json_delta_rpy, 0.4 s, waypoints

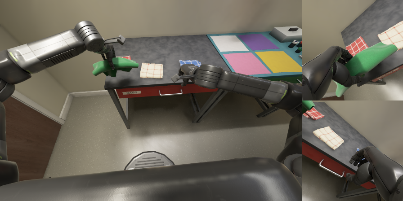R 464 -202 974, 21 0 -98, 98 0 21, 31, tips 15 24 124, 21 70 125, 4 70 125, -13 70 122, -27 72 109. L 586 153 1015, 2 0 -100, -100 0 -2, 46, tips 17 -12 125, 20 -74 126, 4 -72 126, -12 -70 122, -28 -65 110. Base. Head -5 56. Camera 66 -5 1413, 55 -5 -84, -9 -100 0

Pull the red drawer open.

{"right": {"position": {"x": 2.3, "y": -0.7, "z": -1.3}, "rotation": {"roll": 0.1, "pitch": 0.1, "yaw": 0.0}, "thumb": {"thumb_x": 0.1, "thumb_y": -0.2, "thumb_z": 0.0}, "index": {"index_x": 0.0, "index_y": 0.1, "index_z": 0.0}, "middle": {"middle_x": 0.0, "middle_y": 0.1, "middle_z": 0.0}, "ring": {"ring_x": 0.0, "ring_y": -0.4, "ring_z": 0.0}, "little": {"little_x": 0.1, "little_y": -0.4, "little_z": 0.0}}, "left": {"position": {"x": 2.6, "y": -0.6, "z": 1.6}, "rotation": {"roll": 0.0, "pitch": 0.1, "yaw": 0.0}, "grip": 0.32, "thumb": {"thumb_x": 2.3, "thumb_y": -45.4, "thumb_z": -14.2}, "index": {"index_x": 0.3, "index_y": 26.1, "index_z": -7.5}, "middle": {"middle_x": 0.7, "middle_y": 14.9, "middle_z": -5.0}, "ring": {"ring_x": 0.4, "ring_y": 5.4, "ring_z": -1.8}, "little": {"little_x": 0.2, "little_y": 0.4, "little_z": 0.0}}, "base": {"forward": -16.5, "left": 2.1, "turn_left": 0.0}, "head": {"pan": 0.2, "tilt": 0.0}}
